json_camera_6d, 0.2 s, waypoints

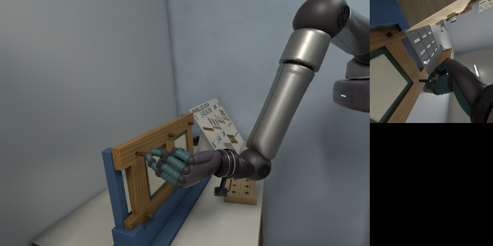R -66 68 419, -89 -41 18, -35 39 -85, 0, tips 15 37 124, 16 58 125, 7 45 64, -10 43 57, -22 41 52. Base. Camera 377, -9 -97 -21
{"arm": {"position": [-0.066, 0.068, 0.419], "rotation": [-0.282, 0.822, 0.494, -0.352, 0.390, -0.851], "gripper": 0.000, "thumb": [0.015, 0.037, 0.124], "index": [0.016, 0.058, 0.125], "middle": [0.007, 0.045, 0.064], "ring": [-0.010, 0.043, 0.057], "little": [-0.022, 0.041, 0.052]}, "base": [0.000, 0.000, 0.000]}

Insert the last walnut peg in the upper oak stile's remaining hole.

{"arm": {"position": [-0.069, 0.069, 0.421], "rotation": [-0.270, 0.829, 0.489, -0.347, 0.390, -0.853], "gripper": 0.000, "thumb": [0.016, 0.044, 0.122], "index": [0.017, 0.051, 0.123], "middle": [0.007, 0.045, 0.064], "ring": [-0.010, 0.043, 0.057], "little": [-0.021, 0.041, 0.052]}, "base": [0.000, 0.000, 0.000]}
